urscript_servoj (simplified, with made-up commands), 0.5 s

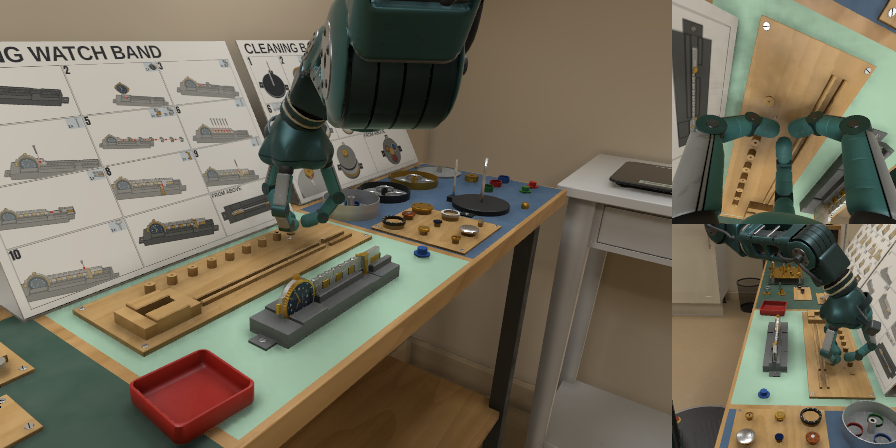R joints 66 29 66 25 -63 139, 327 -457 27, 0 0 -100, -86 51 0, 12, tips 0 -14 136, 12 7 136, -12 7 136. Torso joints 779. Base. Camera 88 206 295, 25 -90 -35, -96 -28 3
servoj([1.1559, 0.5074, 1.1452, 0.4383, -1.0980, 2.4269])
rq_move(234)
set_thumb([0.000, -0.014, 0.136])
set_index([0.012, 0.007, 0.136])
set_middle([-0.012, 0.007, 0.136])
set_torso([0.779])
set_base([0.000, 0.000, 0.0000])

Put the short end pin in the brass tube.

servoj([1.1542, 0.5204, 1.1078, 0.4437, -1.0739, 2.4160])
rq_move(243)
set_thumb([0.000, -0.011, 0.134])
set_index([0.009, 0.005, 0.134])
set_middle([-0.009, 0.005, 0.134])
set_base([0.000, 0.000, -0.0003])
